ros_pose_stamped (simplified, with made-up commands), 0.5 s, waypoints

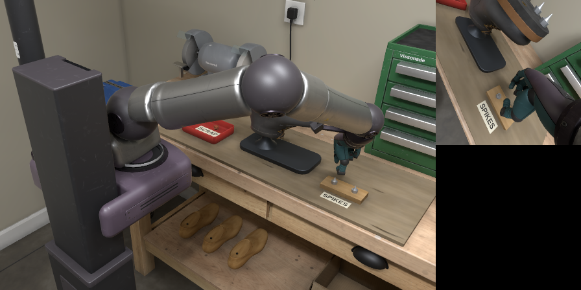R 492 -300 81, 0 0 -100, 83 55 0, 14, tips 17 26 106, 17 68 107, 6 43 74, -10 40 66, -22 39 60. Base. Camera -453 -669 727, 66 55 -51, 65 -76 1
pose: {position: {x: 0.4919, y: -0.3000, z: 0.0810}, orientation: {x: -0.472, y: -0.882, z: -0.002, w: 0.000}}
gripper: {position: 0.0141}
thumb: {thumb_x: 0.0168, thumb_y: 0.0264, thumb_z: 0.1063}
index: {index_x: 0.0175, index_y: 0.0678, index_z: 0.1074}
middle: {middle_x: 0.0065, middle_y: 0.0433, middle_z: 0.0741}
ring: {ring_x: -0.0099, ring_y: 0.0403, ring_z: 0.0656}
little: {little_x: -0.0217, little_y: 0.0389, little_z: 0.0596}
base: {forward: 0.0000, left: 0.0000, turn_left: 0.000}

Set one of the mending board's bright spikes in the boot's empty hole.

pose: {position: {x: 0.4991, y: -0.2971, z: 0.0241}, orientation: {x: -0.499, y: -0.867, z: -0.001, w: 0.004}}
gripper: {position: 0.0143}
thumb: {thumb_x: 0.0171, thumb_y: 0.0257, thumb_z: 0.1063}
index: {index_x: 0.0174, index_y: 0.0678, index_z: 0.1074}
middle: {middle_x: 0.0065, middle_y: 0.0433, middle_z: 0.0742}
ring: {ring_x: -0.0099, ring_y: 0.0401, ring_z: 0.0653}
little: {little_x: -0.0212, little_y: 0.0391, little_z: 0.0588}
